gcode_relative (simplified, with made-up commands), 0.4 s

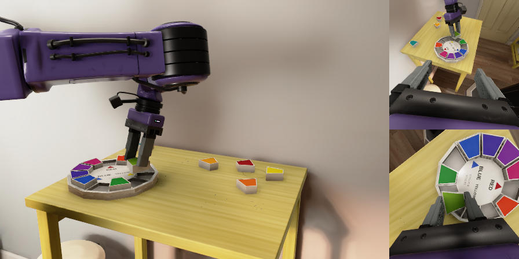R 459 -326 75, -24 18 -95, 58 81 1, 44. L 448 36 250, 4 -83 -56, -100 1 -10, 94. Camera -326 -632 382, 95 19 -27, 20 -98 0

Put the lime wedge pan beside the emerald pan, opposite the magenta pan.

T1 G91 G1 X-5.0 Y-0.3 Z-3.4 A0.1 B0.2 C3.0 S39.4
